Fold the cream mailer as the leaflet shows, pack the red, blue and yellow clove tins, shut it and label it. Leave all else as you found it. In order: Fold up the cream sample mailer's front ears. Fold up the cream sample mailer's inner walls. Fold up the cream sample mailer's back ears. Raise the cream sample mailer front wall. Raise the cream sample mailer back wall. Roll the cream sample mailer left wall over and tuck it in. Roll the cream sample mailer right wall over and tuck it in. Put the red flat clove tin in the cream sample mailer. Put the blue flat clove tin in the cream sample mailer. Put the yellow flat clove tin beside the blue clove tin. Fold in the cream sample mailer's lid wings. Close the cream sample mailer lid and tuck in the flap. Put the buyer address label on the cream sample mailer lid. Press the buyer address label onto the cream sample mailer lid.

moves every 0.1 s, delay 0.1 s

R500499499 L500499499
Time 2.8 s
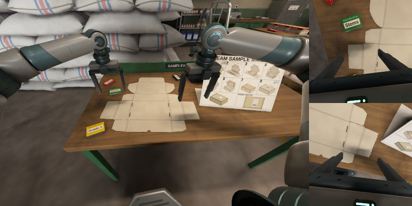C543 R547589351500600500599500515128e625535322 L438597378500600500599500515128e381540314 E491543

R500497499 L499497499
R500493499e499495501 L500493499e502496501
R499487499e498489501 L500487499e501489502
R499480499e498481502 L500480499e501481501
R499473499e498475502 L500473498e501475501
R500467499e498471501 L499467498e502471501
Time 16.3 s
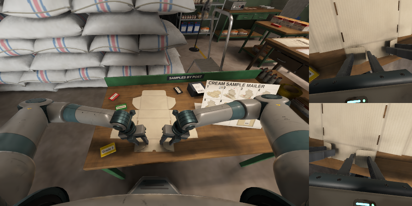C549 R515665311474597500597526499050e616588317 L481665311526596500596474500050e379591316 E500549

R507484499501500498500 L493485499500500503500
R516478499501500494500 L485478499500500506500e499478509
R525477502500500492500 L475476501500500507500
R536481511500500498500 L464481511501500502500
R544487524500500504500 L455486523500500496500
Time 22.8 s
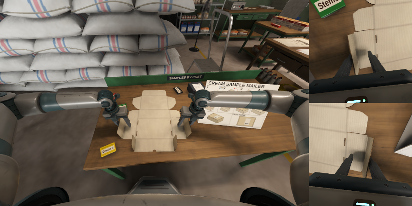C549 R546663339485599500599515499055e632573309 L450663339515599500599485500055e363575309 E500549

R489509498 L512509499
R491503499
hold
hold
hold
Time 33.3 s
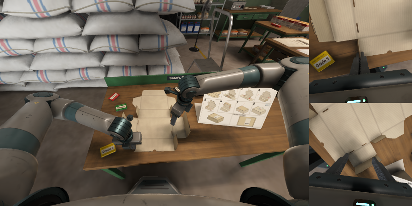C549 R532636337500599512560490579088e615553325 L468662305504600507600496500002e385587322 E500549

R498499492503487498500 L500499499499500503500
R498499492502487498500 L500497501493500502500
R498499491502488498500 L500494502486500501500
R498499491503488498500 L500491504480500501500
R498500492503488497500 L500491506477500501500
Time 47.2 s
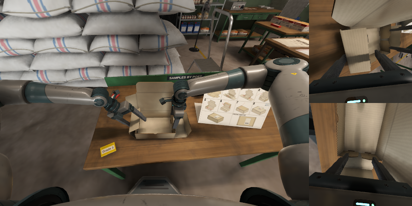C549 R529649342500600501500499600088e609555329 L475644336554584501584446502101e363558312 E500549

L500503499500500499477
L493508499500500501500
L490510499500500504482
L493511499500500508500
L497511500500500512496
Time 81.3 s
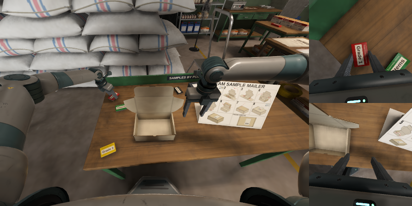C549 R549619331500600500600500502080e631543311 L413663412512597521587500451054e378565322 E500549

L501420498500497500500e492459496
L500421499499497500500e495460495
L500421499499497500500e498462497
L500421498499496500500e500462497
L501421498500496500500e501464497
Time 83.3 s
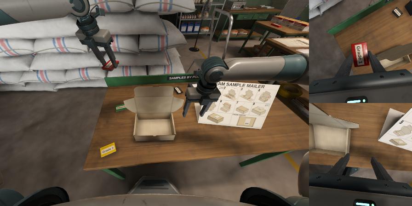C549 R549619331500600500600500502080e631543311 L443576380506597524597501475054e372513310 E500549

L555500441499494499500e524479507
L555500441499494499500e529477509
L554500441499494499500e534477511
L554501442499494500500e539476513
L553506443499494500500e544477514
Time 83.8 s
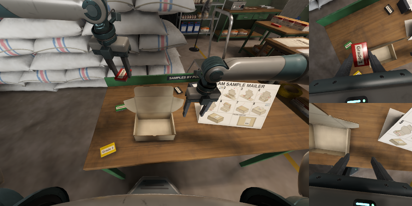C549 R549619331500600500600500502080e631543312 L466576355503597525599501484054e384502313 E500549

L551514445499494500500
L544531453500494499500
L534547463500494499500
L521563476499495499500
L510571487499495499500e527533530
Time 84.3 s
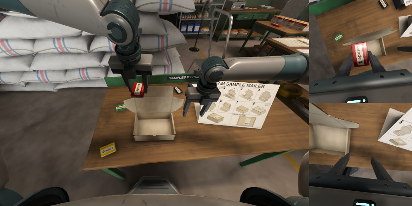C549 R549619331500600500600500502080e631543312 L483584337501597525600501492054e399498319 E500549

L503575494499496499500e521540529
L500576497500496499500
L499577497500497500500
L499577497501497500500
L499577498501497500500
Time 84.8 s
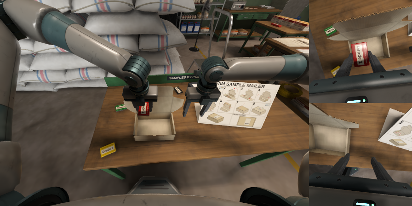C549 R549619331500600500600500502080e631543311 L485613334500597524600500498054e409513330 E500549

L499573498501496500500e515558520
L499552499
L499529498
hold
hold
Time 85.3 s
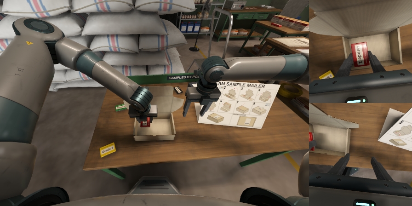C549 R549618331500600500600500502080e631543311 L485639334499597525600501502054e415533337 E500549

hold
hold
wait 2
L498499500
hold
hold
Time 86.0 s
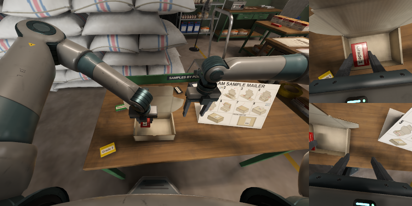C549 R549618331500600500600500502080e631543311 L485639334499597525600501502054e415533338 E500549

hold
hold
L499515501
L499531503
L499546504
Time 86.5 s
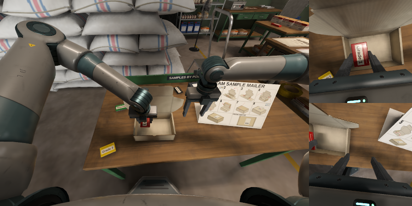C549 R549618331500600500600500502080e631543312 L485641335499597524600501502054e414533338 E500549

L499550504e504541506
L499548503e506539504
L499543501e506535503
Re499500501 L499536500e503530502
L499529499500500499514e501523501
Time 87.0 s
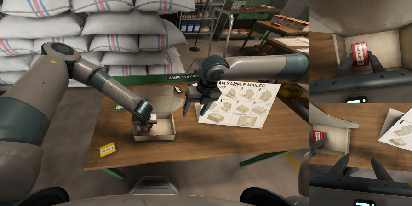C549 R549618331500600500600500502080e631542311 L485661336499597524600501502054e417550340 E500549

L499519499e501517499
L499511499
hold
hold
L500499499
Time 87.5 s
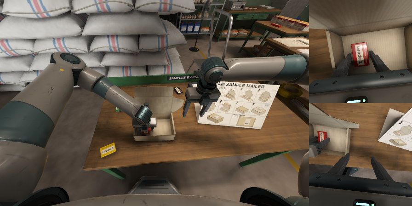C549 R549619331500600500600500502080e631543311 L485668336500597524600500502068e417556340 E500549

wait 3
R499479499 L499482498
R499458500 L499465498
R499439501 L499450497e494459498
R499433500 L499446495
R498432500 L500445493
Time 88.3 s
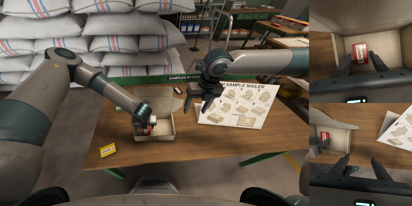C549 R549607331500600500600500502080e631535310 L485657336500597524600500502068e415546339 E500549

R499433500 L498445493
R498433501 L488441495498500501500e481451487
R499436501e493466494 L476437497495500500500e465446478
R498453500 L466434497493500500500
R498472499 L462432497492500499500
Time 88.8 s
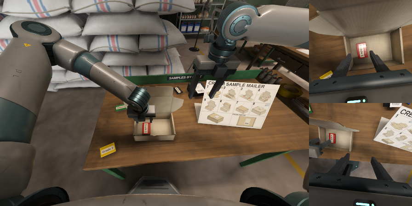C549 R549583332500600500600500502080e629524308 L482636334499597523600500502068e410530336 E500549

L461433496492500500500
R499497499 L462432498493500500500
L462432498493500500500e452466458
L462432498493500500500e454469457
L462432497492500500500
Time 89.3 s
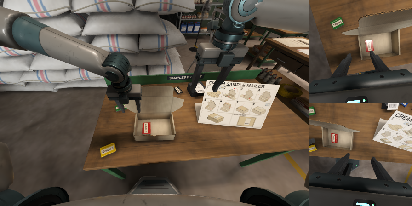C549 R549576332500600500600500502080e629520307 L466607334500599512600500502068e384510317 E500549

L461432497492500500500
L461432497492500500500
L464436497493500500500
L474453497
L485474497497500501500
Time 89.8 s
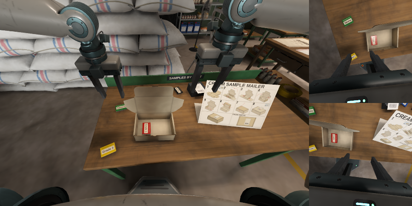C549 R549577332500600500600500502080e629520307 L452583334501600503600499502068e372504305 E500549

L495490498
hold
hold
hold
hold
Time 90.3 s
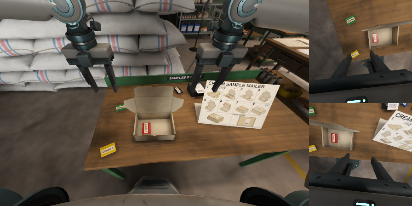C549 R549577332500600500600500502080e629520307 L449577333500600500600500502068e370503301 E500549

hold
R500498498
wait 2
B501497501
B505488503
B512476507
R503501500 B518463510
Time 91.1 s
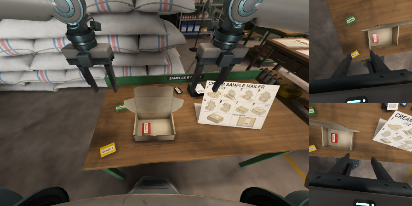C549 R549576332501600500600499502080e632520309 L449577334500600501600500502068e373503303 E500549

B523453513
B527445515
B529441517
B529441517
B527444516
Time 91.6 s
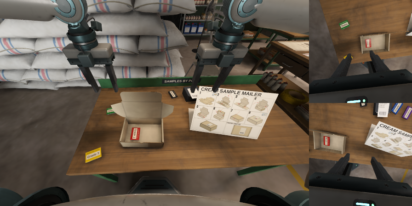C549 R549577332500600500600500502080e629520307 L449577334500600500600500502068e370503302 E500549

L498499497 B524450514
B520459512
B515470509
B508483505
hold
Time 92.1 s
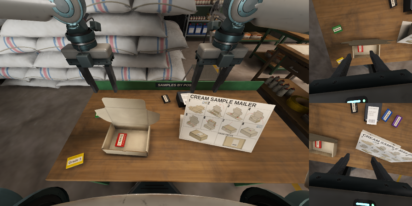C549 R548577332500600500600500502080e627520307 L448576333499600500600501502068e368503301 E500549

hold
hold
hold
hold
hold
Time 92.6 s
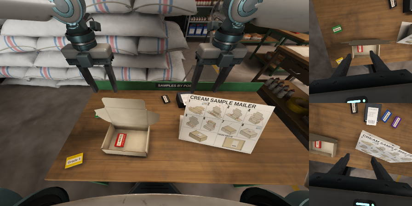C549 R549576332500600500600500502080e630520308 L449577333500600501600500502068e371503302 E500549

hold
hold
hold
R511508517500492500530
R523518536500484500500
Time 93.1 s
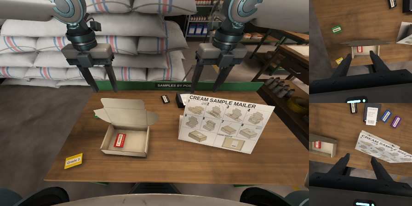C549 R549576332500600500600500502081e629520307 L449577333500600500600500502068e370503302 E500549

R533527551500478500500
R537529556500475500500
R537529556501475500500
R536528556501474500500e503524504
R536528556502474500500e500520505
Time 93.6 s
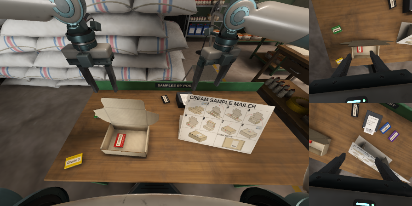C549 R559585350499600499596501528110e632530308 L449577333500600500600500502068e370503301 E500549

R536528557502474499500
R537529557502474499500
R536529557501474499500
R535533556501475499500
R534537553501475500500
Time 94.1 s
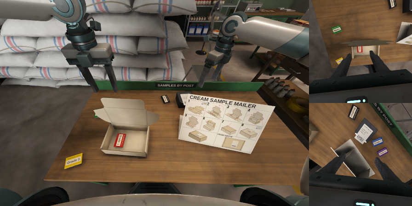C549 R574597372500600499580501560110e632538310 L449576333500600500600500502068e370503301 E500549

R530545548502477500500e486523515
R527553541502479500500e485525516
R520562532502482499500e485529515
R515567525502485499500e486533512 Le501502503
R511571518502487499500e487536511
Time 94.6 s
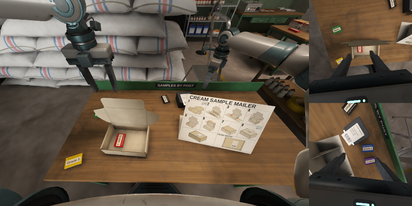C549 R586615391499600499558501581110e626547316 L449576333500600500600500502068e370503301 E500549

R509572515502489500500e486537511
R508573513501489500500e483538511
R508569512501490500500e482537510
R505551508
hold
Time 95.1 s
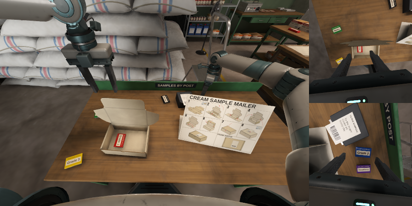C549 R590644397500600499544501590110e621561319 L449577333500600500600500502068e370503301 E500549

hold
R500501499501499500500
hold
hold
hold
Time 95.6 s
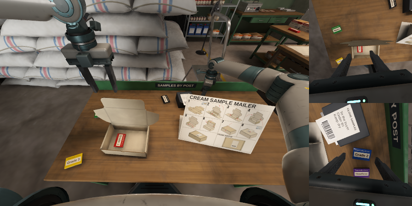C549 R591651399500600500540500591110e620565320 L449576333500600500600500502068e370503301 E500549

R501512500
R503525500
R504535500
R504536500
R503532500
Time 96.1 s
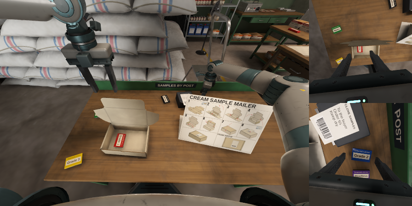C549 R592658399500600500540500591110e619569320 L449576333500600500600500502068e370503301 E500549

R501527499
R500518499
hold
hold
R500499499501500499470
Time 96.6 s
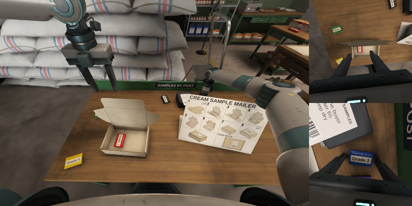C549 R592668399499600500540500591110e616575321 L449576333500600500600500502068e370503301 E500549

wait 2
R500499498500500500500
hold
R500499498500500500495
hold
R499499499
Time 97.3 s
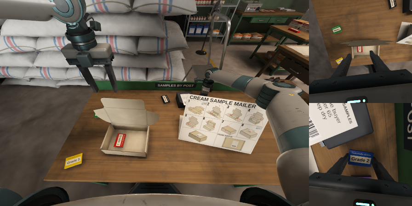C549 R593668399500600501540499591083e617575321 L449576333500600500600500502068e370503301 E500549

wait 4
R500499500
hold
hold
hold
R500475499e502486502
R500451498e508473501
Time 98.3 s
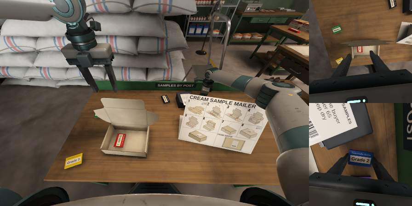C549 R592668399500600501540499591083e616575321 L449576333500600500600500502068e370503301 E500549

R499429498500502500500e512463499
R498422496499504500500e510462499
R496421495499509501500e509462498
R494421494499514501500e507462498
R492423492500519500500e506464498
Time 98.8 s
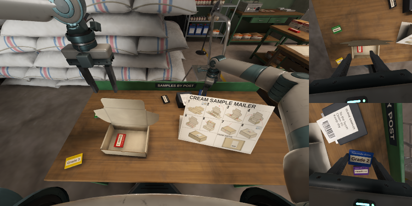C549 R592642399500600501545499589083e622559319 L449577333500600500600500502068e370503302 E500549

R490425490500523500500e504465498
R488428488500525500500e501467500
R486431487499526500500e499468499
R481438483499526500500e499471498
R476445478499526500500e499474498
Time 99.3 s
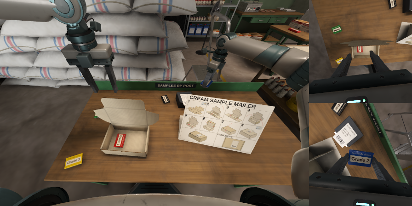C549 R587613395500600501571499570083e625545317 L449577333500600500600500502068e370503302 E500549

R468454471500526500500e501477496
R462462465500527500500
R457470460499527500500
R453475457499527501500
R450479456499526501500
